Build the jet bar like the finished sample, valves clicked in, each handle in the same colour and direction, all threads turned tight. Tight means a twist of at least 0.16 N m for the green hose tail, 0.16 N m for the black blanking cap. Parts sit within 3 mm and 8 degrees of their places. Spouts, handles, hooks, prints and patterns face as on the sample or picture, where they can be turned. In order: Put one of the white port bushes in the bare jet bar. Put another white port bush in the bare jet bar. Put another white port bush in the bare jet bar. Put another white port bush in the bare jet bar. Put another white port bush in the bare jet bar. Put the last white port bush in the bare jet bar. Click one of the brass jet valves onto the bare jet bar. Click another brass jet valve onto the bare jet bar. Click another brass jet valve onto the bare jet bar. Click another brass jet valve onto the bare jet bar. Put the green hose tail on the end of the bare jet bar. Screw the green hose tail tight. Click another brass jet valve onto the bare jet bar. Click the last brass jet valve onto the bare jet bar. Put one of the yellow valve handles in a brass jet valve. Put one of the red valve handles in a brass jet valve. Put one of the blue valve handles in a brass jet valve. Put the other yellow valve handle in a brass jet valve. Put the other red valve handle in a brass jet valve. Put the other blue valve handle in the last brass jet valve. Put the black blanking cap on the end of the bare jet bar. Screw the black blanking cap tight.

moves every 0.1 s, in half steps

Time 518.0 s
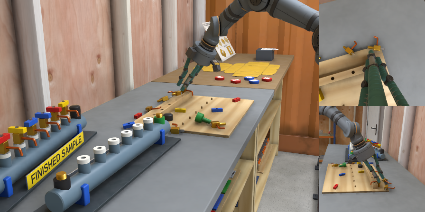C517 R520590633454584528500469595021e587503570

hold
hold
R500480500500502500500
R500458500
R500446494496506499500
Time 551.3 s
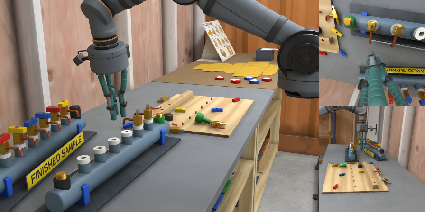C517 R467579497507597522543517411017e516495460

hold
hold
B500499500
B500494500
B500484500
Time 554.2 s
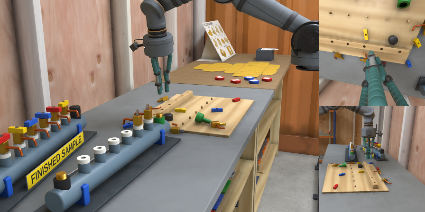C517 R499579572506597522543517411018e548495535

R495498518493502504500
R489500539486504509500
R486526557479508513500
R484552555477508513500
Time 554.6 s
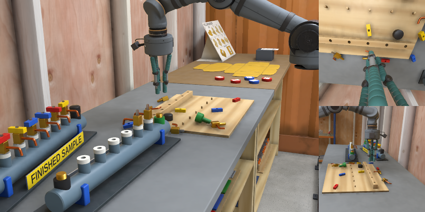C517 R497583581501599511538509408017e549499544

R487552540481506512500
R492536521487504510500
R497518509
R497506505
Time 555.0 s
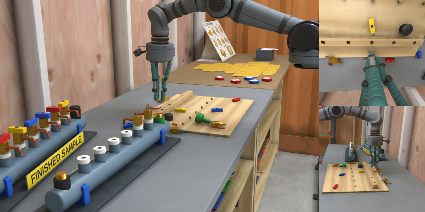C517 R496589585495600502536504407017e549507554

hold
hold
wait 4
R499500498
hold
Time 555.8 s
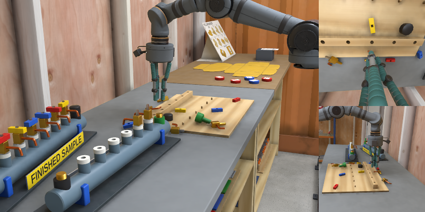C517 R495589585495600502536504407017e549507554

hold
hold
R500514500497502499500
R501526497497504497500
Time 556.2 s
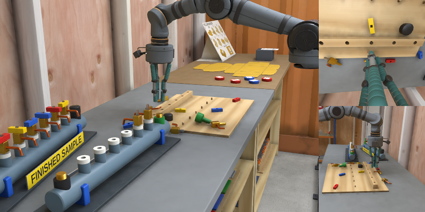C517 R496591585496600501535503406018e549508554

R500534500
R498532501499500498500
R500528500
R500522500
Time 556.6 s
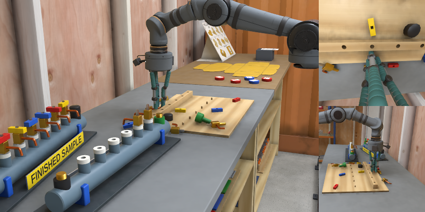C517 R495598585498600501534502406017e547513555

R500512500
hold
R500500500
R500500500500502500482
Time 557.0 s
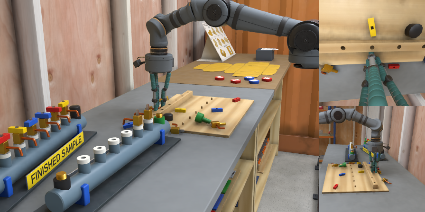C517 R495599585497600501534502406017e547513555

hold
R500500500500500500500
hold
hold
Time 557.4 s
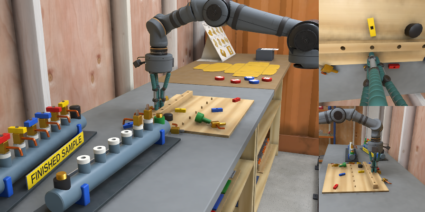C517 R495599585497600501534502406008e547513555

hold
hold
hold
hold
hold
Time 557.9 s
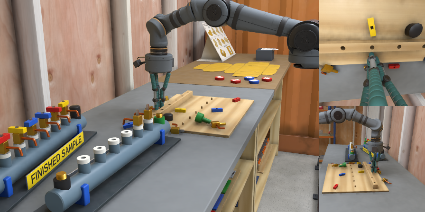C517 R495599585497600501534502406008e547513555

R500478500
R502456499
R513438502501504502500
R531432505501508502500
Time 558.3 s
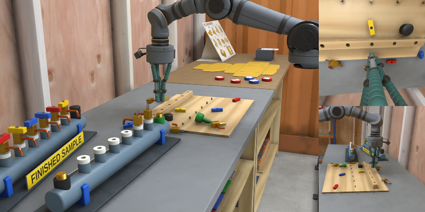C517 R497589585496600501532503405008e549508555

R558444511503512501500
R582464514502516499500
R593478517502516499500
R595488516503514501500
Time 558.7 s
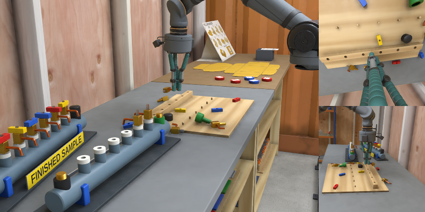C517 R515582589495600504521505402008e560491551

R595500516503514501500
R593510517502516499500
R584532516502516499500
R573548513503514501500
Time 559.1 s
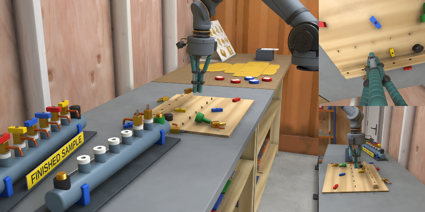C517 R534586592494600506510507401008e571483549

R553544509503510501500
R531530505502506499500
R513516502
R504506501
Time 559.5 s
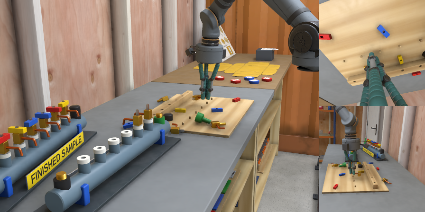C517 R540592594494600507506508400008e574484551

hold
hold
R501510502
R501522502
R501528502
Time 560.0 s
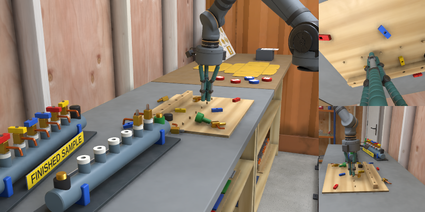C517 R541595594494600507506508400008e573485552

R500524500
R500514500
hold
hold
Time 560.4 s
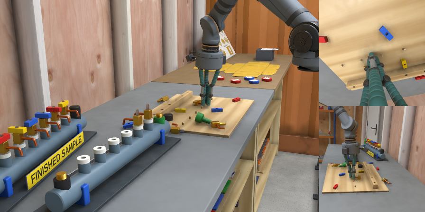C517 R541598594494600507506508400008e573487553

R500500500500498500512
hold
hold
hold
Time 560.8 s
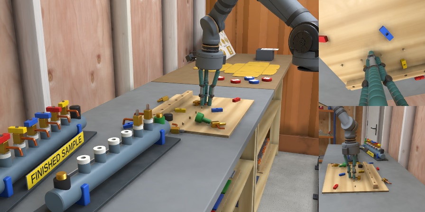C517 R541598594493600507507508401020e573487553

hold
hold
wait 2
R495480506495504506500
R487460512493508511520
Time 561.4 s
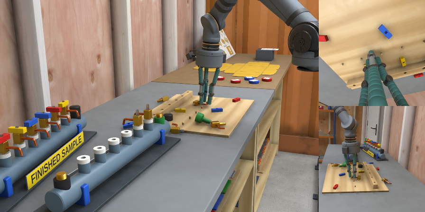C517 R540595595491599506504506400020e573486553

R475456527486512517500
R461464537482516522500
R452472548479518526500
R451478551479518526500
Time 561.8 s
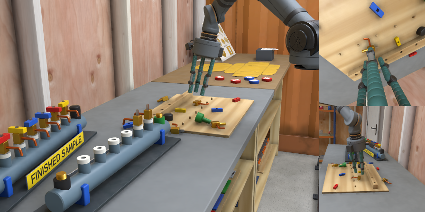C517 R531587603476597494492492401040e577487562

R451484551479518526500
R449488551476518524500
R447496552476518524500
R450504553476518524500
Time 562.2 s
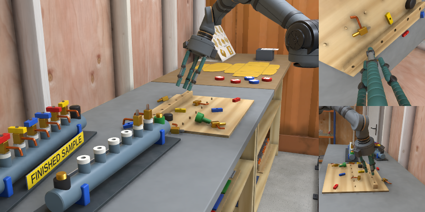C517 R520585614459589482482473405040e578496578

R451514551474516525500
R455524545476516522500
R465524536480512517500
R476516522487508512500
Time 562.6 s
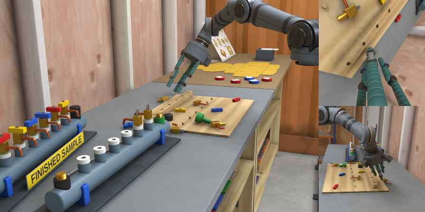C517 R512589623446579472478455414040e580513593

R489508512494506508500
R495504504
hold
hold
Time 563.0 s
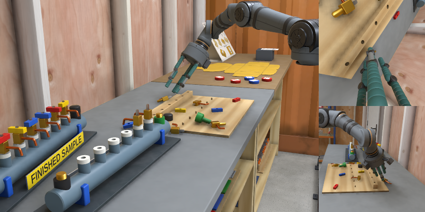C517 R511590623443577472478453415040e580517595

hold
hold
R485504500499498498500
R471510501
R468520499499498498500
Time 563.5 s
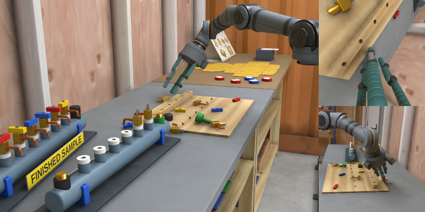C517 R507591623444578471478453415040e579520596

R474524496499500498500
R479522494
R486518494
R491510499
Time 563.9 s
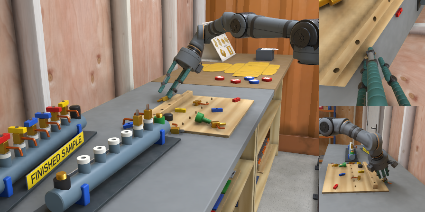C517 R503596622445579471478453415040e576527596

hold
R500500500
R500500500500500500460
hold
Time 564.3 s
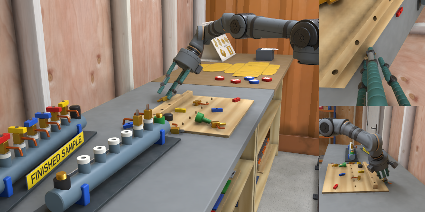C517 R502596622445578471478453415039e576527596

hold
hold
hold
hold
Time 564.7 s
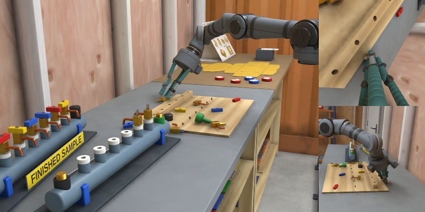C517 R502596622445578471478453415022e576527596

hold
hold
hold
hold
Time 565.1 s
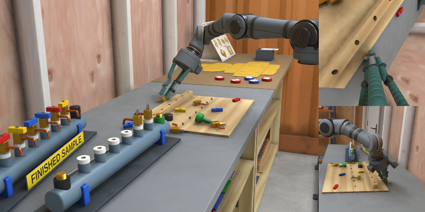C517 R502596622445578471478453415021e576527596

R500482500
R501462497502498499500
R500448481509496495500
R498444461517492493500
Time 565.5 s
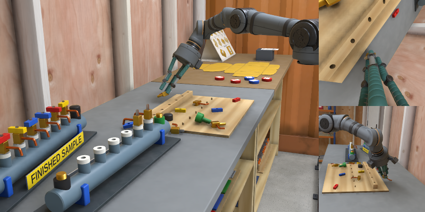C517 R503590621446580473478455413021e575520594

R496450440522488489500
R499462437523488487500
R501484449517490488500
R501502468510494493500e484482461
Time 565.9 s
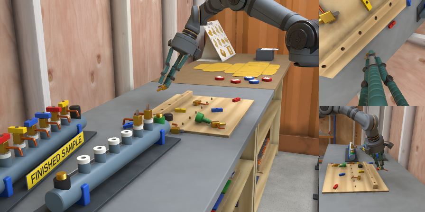C517 R502581609454587482482471406021e571501578

R500506487505496496500
R500502494
hold
hold
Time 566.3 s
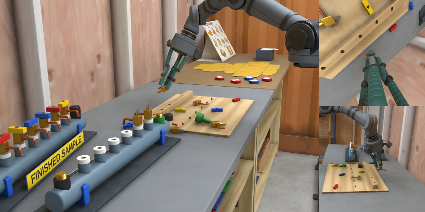C517 R502582607456588483484473405021e569501575

hold
B500501500
R500500500 B500507500
B500518500
B500531500
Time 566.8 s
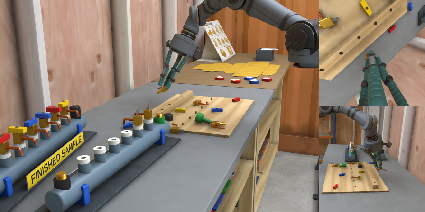C517 R501582605455588483484473405021e568501572

B500543500
B500552500
B499558500
B499561500
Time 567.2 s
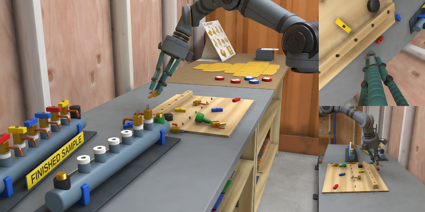C517 R492582584456588483484473405021e560501552

B500562500
B500561500
B500556500
B500549500
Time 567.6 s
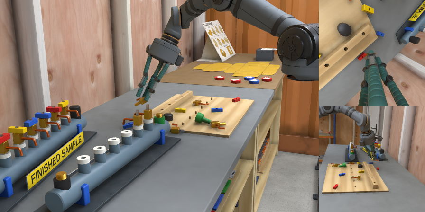C517 R481582559456588483484474405021e549501527

B500539500
B500527500
B500515500
R503500503498500501500
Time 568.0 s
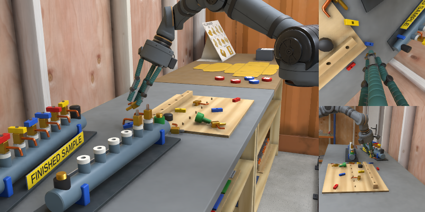C517 R476582547456588483483474405021e544501515

hold
R501500502
hold
hold
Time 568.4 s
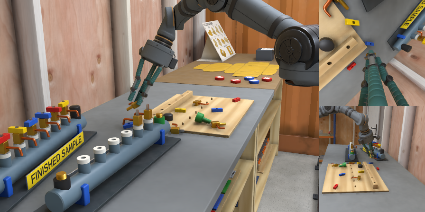C517 R477582548455588483484473405021e544501516

hold
hold
hold
R500488479507496496500
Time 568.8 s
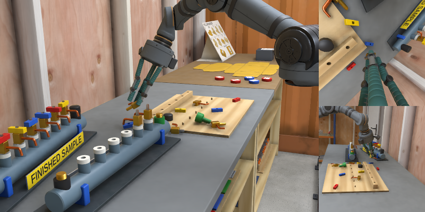C517 R477582547456588483484474405021e544501515

R499476456516490491500
R497464436523486487500
R498460425526484482500
R498460421525484480500
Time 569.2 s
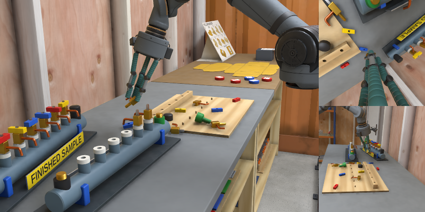C517 R476574533466594495492492401021e541490499

R498464419525482480500
R499468416525482480500
R499470415524482478500
R498474413524482476500
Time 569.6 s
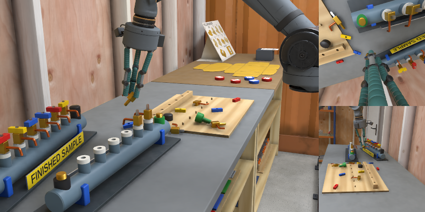C517 R476567514480598509506511401021e538481479

R496476413522482476500
R496478413522482476500
R498478413521480474500
R498480413521482474500
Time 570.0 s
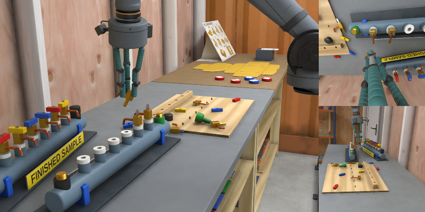C517 R475562495495597524523524406021e534480461

R498482413519482475500
R496484413519482473500
R497486415519482473500
R498494419516484472500
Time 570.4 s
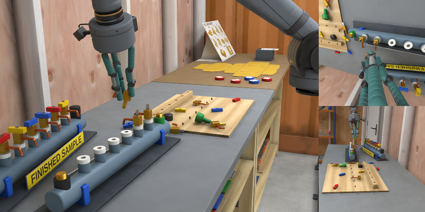C517 R475559477510592538541531414021e527484447

R500502425516484472500
R499520435516484472500
R498538446514484472500
R499542465510488478500
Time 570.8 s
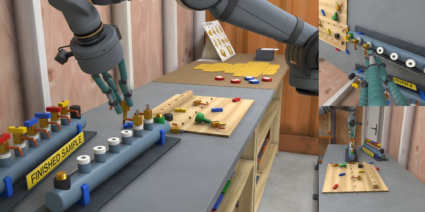C517 R475564463523583550557531424021e517498435

R501536483506494486500
R500520494504496492500
R499506498501498497500
hold
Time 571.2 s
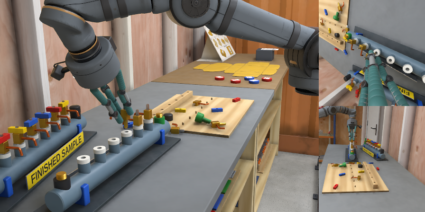C517 R475568461526581553560530426021e514506432

hold
hold
hold
R502506499502498499500
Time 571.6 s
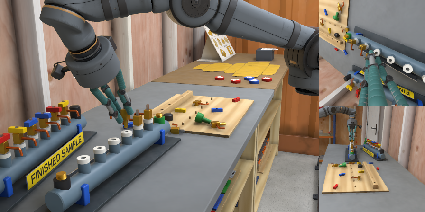C517 R475568462525581553560530426021e514505432

R503512497
R501516497
R500516500
R500518500
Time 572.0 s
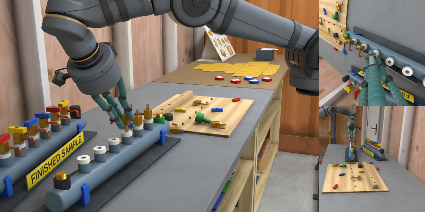C517 R475572461525580554561530427021e514505431

R500516500
R502510499
hold
hold
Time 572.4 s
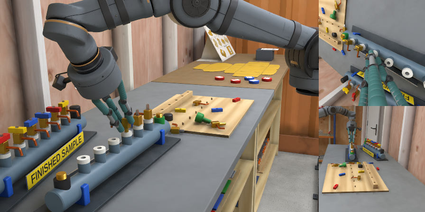C517 R475573461525580554561530427021e514506431

R502510499
R502520499
R502524499
R503522501
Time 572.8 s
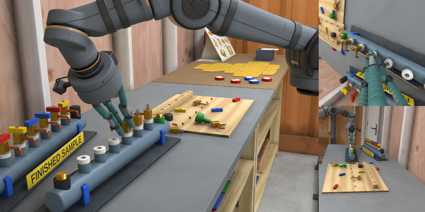C517 R475576461524580555561532427021e514506431

R502528499
R501534502
R503534501
R503528501
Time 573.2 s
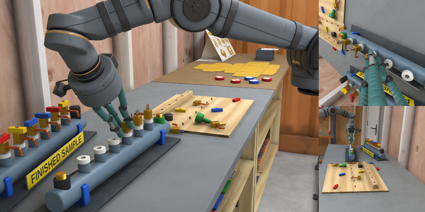C517 R475577461524579556561533428021e513508430

hold
hold
R502518499
R502510499
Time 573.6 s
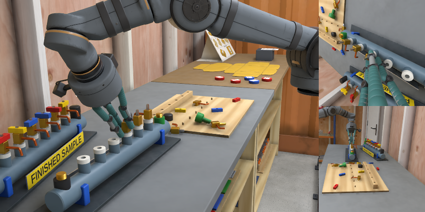C517 R475577461524579556561532428021e513508430

R502502499
R500496500
R500494500497500499500
hold
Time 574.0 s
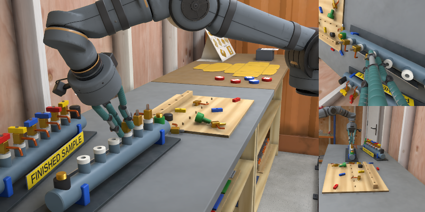C517 R475577461525580554561530427021e514507431

hold
R500496500500500500512
hold
hold
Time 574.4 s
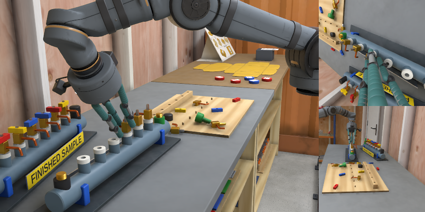C517 R475576461525580554561530427033e514507431

hold
hold
R502500499
hold
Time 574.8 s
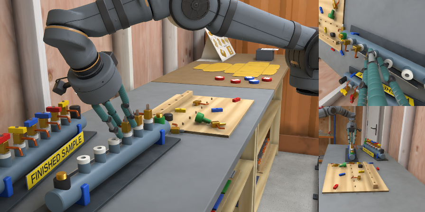C517 R475576461525580554561530427033e514507431

R500500500
hold
R496490495499498498500
R491472484501496497500
R493456485500492494500
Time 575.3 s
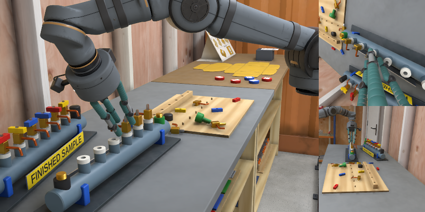C517 R474573460525580554562530428033e513508430

R501444502496484487500
R509440522493478479500
R516442537493474477500
R519444542493474477500
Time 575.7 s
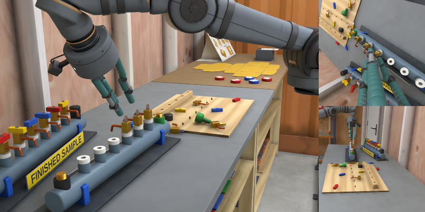C517 R475561463526579555576518438033e513506433

R519444542495474476500
R518448545494472475500
R519456547492472475500
R521466548492474475500
